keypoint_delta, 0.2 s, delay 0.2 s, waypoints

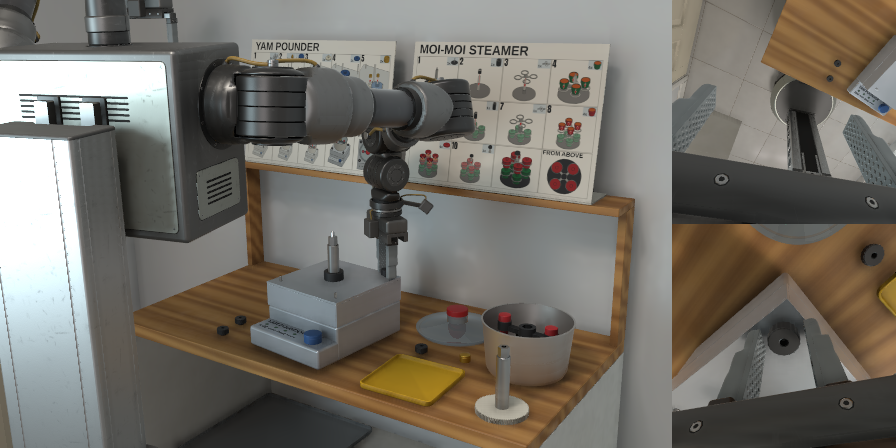R 92 559 1625, 0 100 0, 34 0 -94, 34. L -414 113 1836, 0 100 0, 92 0 -39, 110. Camera 703, -1 27 96, 100 3 0

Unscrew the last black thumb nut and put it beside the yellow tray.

R499500500549499495450499507 L500500500500500501499500498
